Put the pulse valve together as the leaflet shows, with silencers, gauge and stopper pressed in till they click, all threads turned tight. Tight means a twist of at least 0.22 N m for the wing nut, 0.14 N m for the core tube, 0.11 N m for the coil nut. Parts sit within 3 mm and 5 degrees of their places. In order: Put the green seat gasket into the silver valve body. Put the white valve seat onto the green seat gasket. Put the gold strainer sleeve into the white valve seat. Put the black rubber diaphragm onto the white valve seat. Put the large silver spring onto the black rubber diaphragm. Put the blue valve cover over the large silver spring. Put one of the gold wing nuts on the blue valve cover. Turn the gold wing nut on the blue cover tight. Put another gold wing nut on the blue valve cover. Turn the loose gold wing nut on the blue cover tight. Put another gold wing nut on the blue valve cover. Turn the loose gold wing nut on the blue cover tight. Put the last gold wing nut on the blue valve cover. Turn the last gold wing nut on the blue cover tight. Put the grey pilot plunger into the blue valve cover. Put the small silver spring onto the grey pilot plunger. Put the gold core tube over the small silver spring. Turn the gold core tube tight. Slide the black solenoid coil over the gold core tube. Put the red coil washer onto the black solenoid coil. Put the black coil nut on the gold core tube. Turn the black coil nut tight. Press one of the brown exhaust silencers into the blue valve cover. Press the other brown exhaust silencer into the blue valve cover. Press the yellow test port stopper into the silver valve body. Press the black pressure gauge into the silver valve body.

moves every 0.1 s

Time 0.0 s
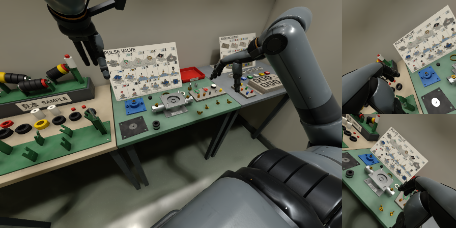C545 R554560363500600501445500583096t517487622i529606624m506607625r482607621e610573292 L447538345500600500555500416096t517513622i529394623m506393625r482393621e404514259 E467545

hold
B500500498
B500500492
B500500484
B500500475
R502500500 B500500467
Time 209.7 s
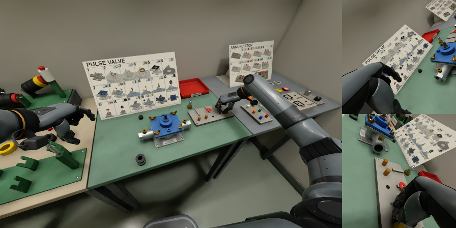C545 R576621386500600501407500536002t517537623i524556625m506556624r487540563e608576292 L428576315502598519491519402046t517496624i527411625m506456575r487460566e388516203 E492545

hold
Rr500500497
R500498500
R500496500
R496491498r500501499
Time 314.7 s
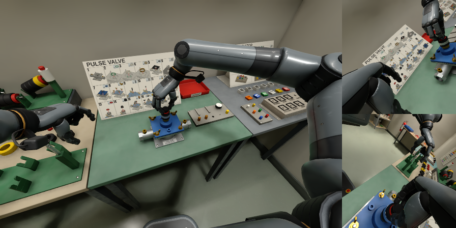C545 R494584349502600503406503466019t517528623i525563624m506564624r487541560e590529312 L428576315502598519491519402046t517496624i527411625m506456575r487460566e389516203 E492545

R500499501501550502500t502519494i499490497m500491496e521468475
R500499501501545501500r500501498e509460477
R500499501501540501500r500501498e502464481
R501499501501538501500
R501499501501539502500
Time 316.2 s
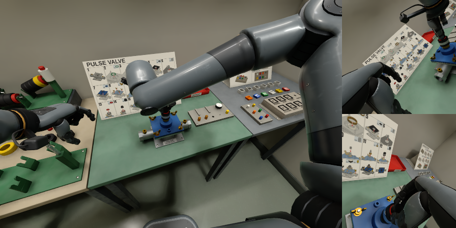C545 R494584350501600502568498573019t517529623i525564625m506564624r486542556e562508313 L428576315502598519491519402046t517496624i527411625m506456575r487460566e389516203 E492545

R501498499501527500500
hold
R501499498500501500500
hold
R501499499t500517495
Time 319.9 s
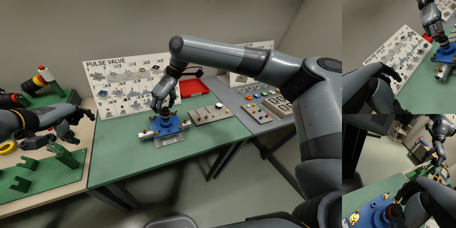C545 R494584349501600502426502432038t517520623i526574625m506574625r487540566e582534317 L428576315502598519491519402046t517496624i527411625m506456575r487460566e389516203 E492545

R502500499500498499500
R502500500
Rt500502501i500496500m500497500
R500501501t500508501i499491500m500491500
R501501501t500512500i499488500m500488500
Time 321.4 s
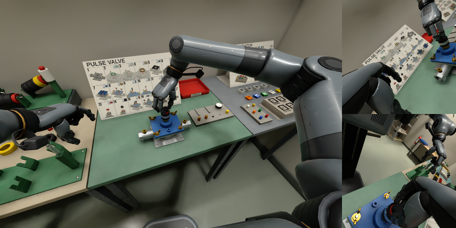C545 R495584349501600502423503436020t517529623i525564624m506566624r487541560e583533317 L428576315502598519491519402046t517496624i527411625m506456575r487460566e389516203 E492545

R500499500501526501500r500501498
R500499500501543501500e530483479
R501499500501549501500t501513496m500493497r500501498
R501499501501548501500t501516496i499492498m500491497r500501498e521474477
R501499502501545502500t502517495i499491497m500490496r500501499
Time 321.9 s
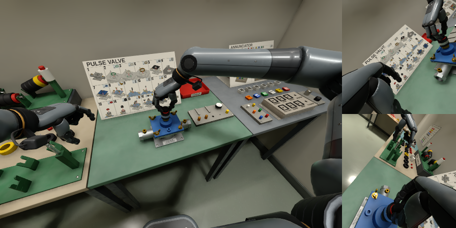C545 R495584349502600502400502502019t517530623i525565625m506566625r487542557e595525307 L428576315502598519491519402046t517496624i527411625m506456575r487460566e389516204 E492545

R501499502501541502500i499490497
R501499502501540501500r500501500
R501499501501540501500
R501499501502541501500e499509505
R501499502502544500500
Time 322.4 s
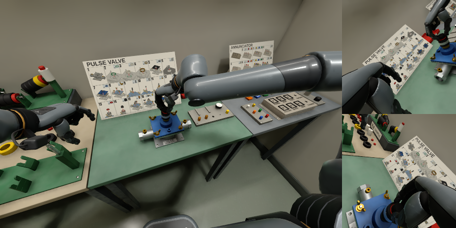C545 R494584349501600502429500570019t517530623i525565624m506566625r486543557e598521304 L428576315502598519491519402046t517496624i527411625m506456575r487460566e389516203 E492545

R501499502501549501500
R501499502501553501500
R502499502501554501500e459493521
R502499502501554500500
R502499501501554500500e450488516
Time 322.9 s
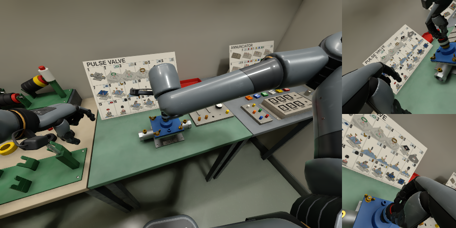C545 R494584349501600502516498599019t518529623i525565624m506565624r486543557e581521314 L428576315502598519491519402046t517496624i527411625m506456575r487460566e389516203 E492545

R503499501501554501500e450489512
R503499500501554500500e450482504
R503499500501544500500t500518494i499491497e457477497
R503499499501523500500
R503498499500507500500
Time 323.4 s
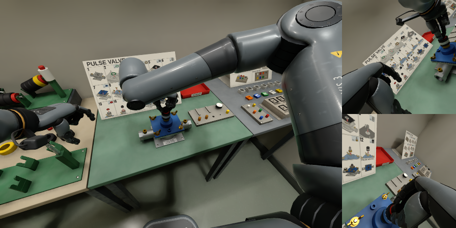C545 R495584350501600503582497558019t517529623i525564624m506565624r486543557e560513316 L428576315502598519491519402046t517496624i527411625m506456575r487460566e389516203 E492545

hold
hold
R501499499500500500500
hold
R502499499
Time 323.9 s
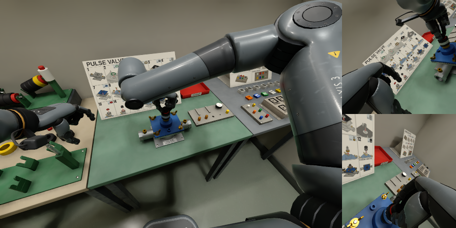C545 R494584350501600503583497556019t516529623i525564624m506564624r486543557e558513316 L428576315502598519491519402046t517496624i527411625m506456575r487460566e389516203 E492545

hold
Rt501512497i500495499m500495498
R503499499500498500500t500503500i500499500m500499500
R503499499499497500500t500499500i500501500m500501500
R503499499499495500500t500499500i500501500m500501500
R502500499499487500500t499499500i500502500m500502500
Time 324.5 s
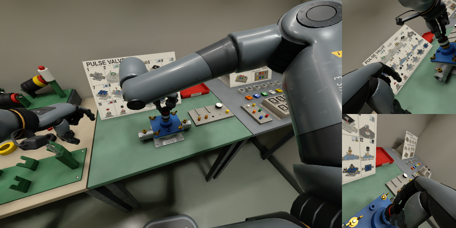C545 R495584350501600503579497561024t517525624i525565624m506566624r486543557e559513316 L428576315502598519491519402046t517496624i527411625m506456575r487460566e389516203 E492545

R501500499499469499500t499499499i500503500m500503500
R501500499499453499500t499495499i501507500m500507500r500499502
R501501499499446499500t500494499i501507500m500507500r500499505e547501488
R501501499499444499500t500495500r500499505
R500501498499444499500i500503500r500499505e550507481
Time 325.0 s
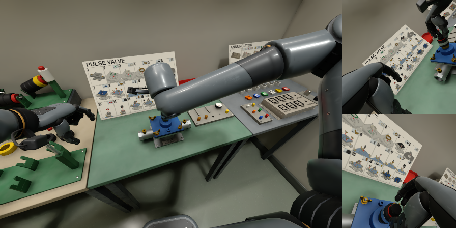C545 R494584350502600503504497600037t517519623i526573624m506573624r487542561e578513312 L428576315502598519491519402046t517496624i527411625m506456575r487460566e388516203 E492545

R500501498499443499500t500500501r500499505
R500501498499443499500r500499504
R500500499499446499500r500499503
R500499500499452500500e515500488
R500499500499457500500
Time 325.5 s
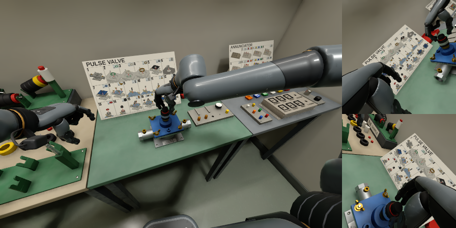C545 R495584349502600502421501561038t516519624i526574624m506574624r487540566e595517303 L428576315502598519491519402046t517496624i527411625m506456575r487460566e388516203 E492545

R500499501500461500500
R500500501500462500500e499511506
R500500500499462500500e499525513
R500500499499458499500e495539520
R500501500499452499500
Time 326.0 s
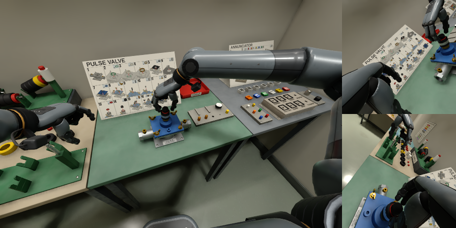C545 R495584349502600503400502491038t517520624i526574624m506574624r487540566e595526307 L428576315502598519491519402046t517496624i527411625m506456575r487460566e388516203 E492545

R500501500499447499500
R500500499499445499500
R500500499499457499500
R500500499499479499500
hold
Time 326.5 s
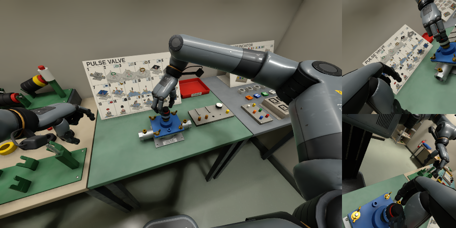C545 R495584349500600502429502430038t516520624i526574624m506574624r487540566e582536317 L428576315502598519491519402046t517496624i527411625m506456575r487460566e389516203 E492545

hold
hold
hold
hold
R499501500
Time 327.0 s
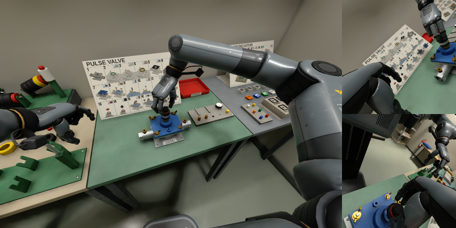C545 R495584349501600502429502430038t516520624i526574624m506574624r487540566e581536318 L428576315502598519491519402046t517496624i527411625m506456575r487460566e389516203 E492545

hold
hold
hold
R500499500t500504500i500498500m500498500
R499499500t500509500i499492500m500492500
Rt500512500i499489500m500488500
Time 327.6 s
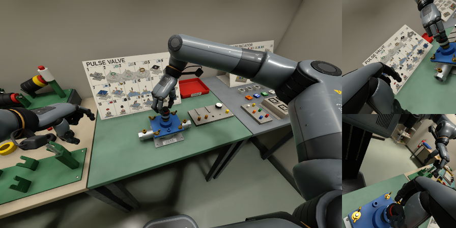C545 R495584349501600502429502430028t517525624i526569625m506569625r487540566e581536318 L428576315502598519491519402046t517496624i527411625m506456575r487460566e389516203 E492545

Rt500503499i500499500m500499500
Rt501508498i500498499m500499499r500500499
Rt502515495i500496498m500496497r500500497
Rt502520494i499492498m500492497
R499499499500502500500r500500497
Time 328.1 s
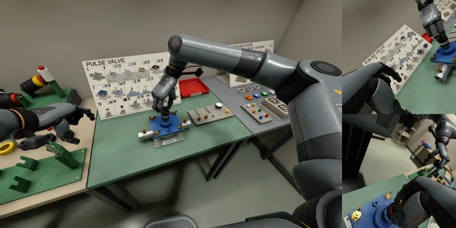C545 R495584349501600502428502430020t517529623i525565624m506566624r487540564e581536318 L428576315502598519491519402046t517496624i527411625m506456575r487460566e388516203 E492545

R499499499500503500500t502519494i499493498m500492497r500500497
R499499499500504500500
R499499499500506500500r500500497
R499499499501510500500r500500497
R499498499501526500500e520488488
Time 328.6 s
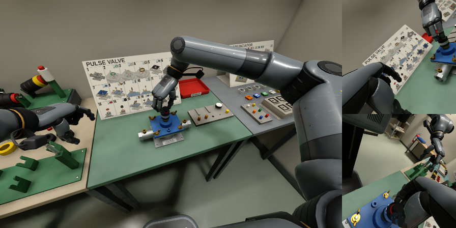C545 R495584349502600503419503442019t517529623i525565624m506566623r487540559e583536316 L428576315502598519491519402046t517496624i527411625m506456575r487460566e388516203 E492545

R499498500501544501500r500501498
R499498500501550502500
R499498500501548502500e523475477
R499499501501546501500i499492498r500501499
R499498501501543501500
